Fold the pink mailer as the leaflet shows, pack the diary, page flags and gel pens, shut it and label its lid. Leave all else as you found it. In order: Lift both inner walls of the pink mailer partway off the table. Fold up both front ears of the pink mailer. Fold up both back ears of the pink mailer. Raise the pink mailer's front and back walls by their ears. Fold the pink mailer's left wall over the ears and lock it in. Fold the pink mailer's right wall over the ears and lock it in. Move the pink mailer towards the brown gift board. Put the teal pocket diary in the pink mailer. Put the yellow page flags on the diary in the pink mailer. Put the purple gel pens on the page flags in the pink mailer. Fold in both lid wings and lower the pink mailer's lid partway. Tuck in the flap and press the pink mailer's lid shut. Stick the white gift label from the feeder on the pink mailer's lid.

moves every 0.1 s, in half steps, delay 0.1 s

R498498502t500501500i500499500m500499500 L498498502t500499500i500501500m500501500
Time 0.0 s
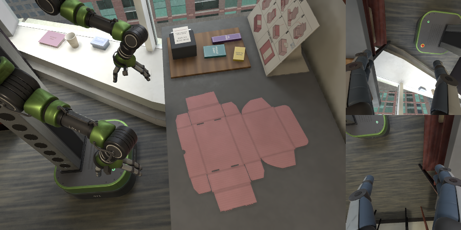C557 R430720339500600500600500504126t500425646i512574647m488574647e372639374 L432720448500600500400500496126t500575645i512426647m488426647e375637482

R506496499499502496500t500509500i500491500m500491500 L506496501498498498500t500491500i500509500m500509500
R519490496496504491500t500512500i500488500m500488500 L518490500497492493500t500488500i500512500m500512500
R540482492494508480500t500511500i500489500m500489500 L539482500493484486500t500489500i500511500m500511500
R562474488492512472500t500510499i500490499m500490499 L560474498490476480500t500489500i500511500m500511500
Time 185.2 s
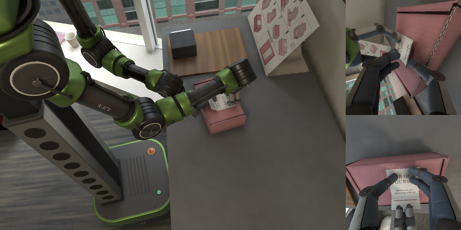C557 R536723416501600500526500403022t500480645i512519646m488520646e463668361 L516720411578553533451585480015t500517646i512485647m488485647e410676447

L496500499
L490500498t500499500
L486500497
Ri500500501 L484498497t500498499
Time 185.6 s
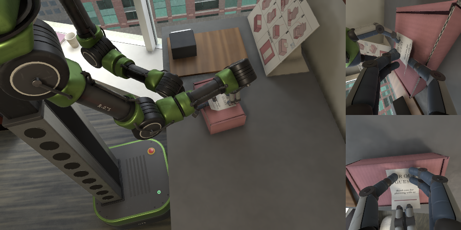C557 R536723416500600500526500403022t500480645i512519646m488520646e463668361 L515720411578553533451585480016t500519646i512485647m488485647e410676447

Rt500499501 L482496496t500497499
L478496495t500496498
L477496495
L475498495t500495498
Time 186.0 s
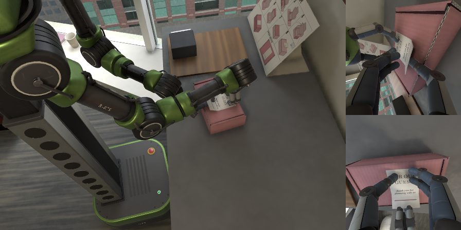C557 R536723416500600500526500403021t500481645i512518646m488519646e463668361 L513720411579553533451585480016t500519647i512485647m488485647e409676448

L475498493t500495498
Rt500498502m500500501 L479498494t500497499
Ri500502502 Lt500501500
Rt500497502 L496500499
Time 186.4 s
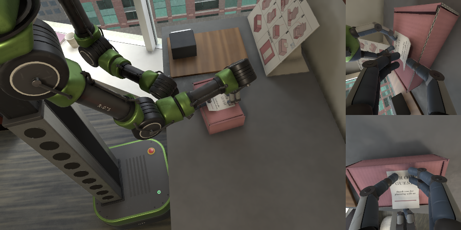C557 R536723416501600501526500403020t500481645i512518646m488519647e463668361 L510720410578553533451585480012t500515645i512485647m488485647e407677449

hold
hold
Rt500496501i500503501
hold
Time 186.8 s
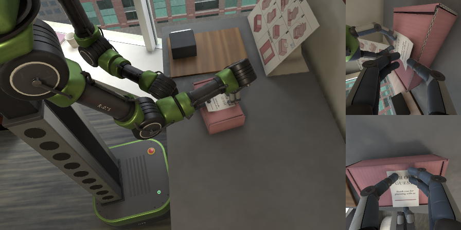C557 R536723416501600501526500403020t500481646i512518647m488519647e463668361 L510720410578553533451585480014t500516645i512485647m488485647e407677449

Ri500504501
Rt500496501m500501500
L502500500
Rt500495501i500505501
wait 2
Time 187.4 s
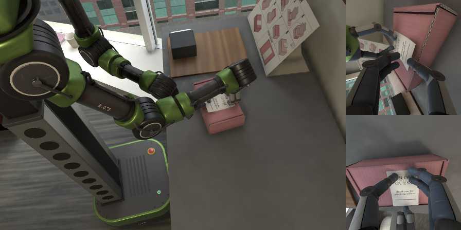C557 R536723416501600500526500403021t500480645i512518646m488519646e463668361 L510720410578553533451585480014t500516645i512485647m488485647e407677449

hold
R496502499t500495502i500506502m500502501 L489496504t500505501i500495500m500495500
R494490499 L478492508t500515500i500487500m500487500
R482482496 L457486520t500521500i500481500m500481500
R469476493t500496501 L442480533t500515500i500485500
R453480488t500501499i500499499m500499499 L438474554t500511500
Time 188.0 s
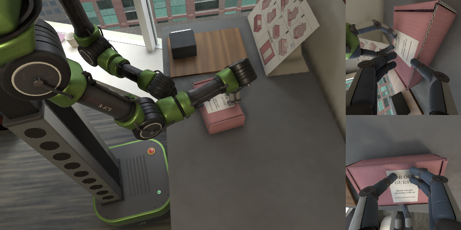C557 R535722416500600500526500403028t500476647i512523648m488520647e461669361 L507719411578553532451585480041t500530645i512472647m488472647e403677452

R440488485t500503499i500497499 L444466574t500504500
R436496484t500504499i500496499 L454462591t500501500
R434500484 L461462598t500499500
R434500484 L466464593
